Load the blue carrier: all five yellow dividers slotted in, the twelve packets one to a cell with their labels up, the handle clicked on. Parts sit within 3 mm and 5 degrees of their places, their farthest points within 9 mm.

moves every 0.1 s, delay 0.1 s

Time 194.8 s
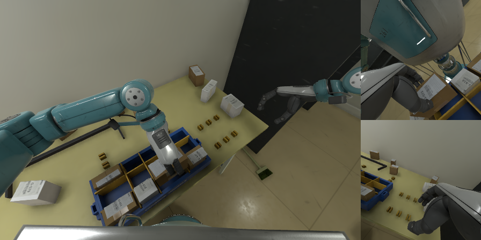C552 R583601331467593482453500588055t515512624i521582626m504582625e628566250 L493608291507600504444500583044t516485625i522426626m504425625e413573293 E501552

L501510499501499499500
L502519498502498498500
L501520498
L500516499
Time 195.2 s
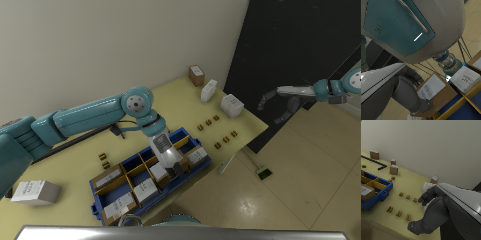C552 R583601331467593482453500588055t515512624i521582626m504582625e629566250 L494615290508599506443500582044t516485625i522426626m504425625e412576291 E501552

L500511500
L499506500
L495503500
L493503500
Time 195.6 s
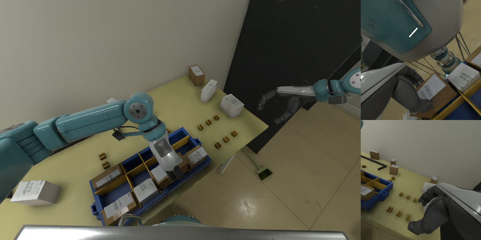C552 R583601331467593482453500588055t515512624i521582626m504582625e628566250 L493618290508599506443500582044t516485625i522426626m504425625e411577290 E501552

L496506501500500501500
L501510502499500502500
L505515503497500504500
L507520503497500505500
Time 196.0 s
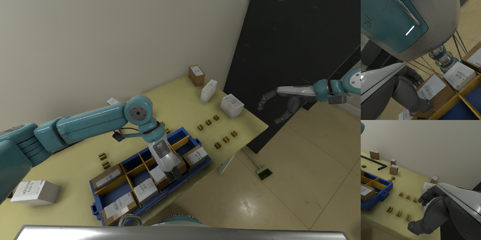C552 R583601331467593482453500588055t515512624i521582626m504582625e628566250 L493623291505600504443500582044t516485625i522426626m504425625e412579289 E501552

L505520502498500504500
L502517501e505503501
L501513500
L500509500
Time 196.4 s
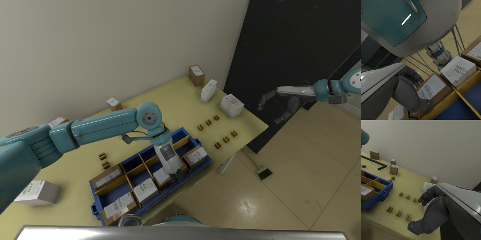C552 R583601331467593482453500588055t515512624i521582626m504582625e629566250 L494630291502600502443499582044t516485625i522426626m504425625e416580290 E501552

hold
L500501500
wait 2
L500501500499500500500t501494499i499504499m500502499
L500502500t500499500i500500501m500500501
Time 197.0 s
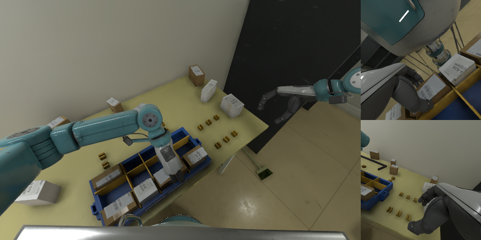C552 R583601331467593482453500588055t515512624i521582626m504582625e629566250 L494631291502600502443499582044t516485625i521426626m504425625e416581289 E501552

Lt500501500i500499500m500499500
Lt500501500i500498500m500498500
Lt500502500i500498500m500497500
L500498500t500502500i500497500m500497500
